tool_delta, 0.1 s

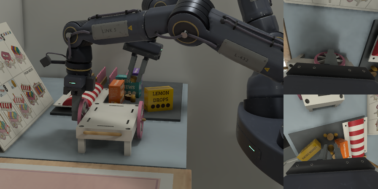R -16 330 1352, -27 96 -4, -94 -25 25, 21. L -170 392 1147, -7 100 0, 11 0 99, 0. Base. Camera 444, 1 28 96, 100 -2 0

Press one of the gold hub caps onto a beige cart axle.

R517491486493492485479 L500500500 B500500500
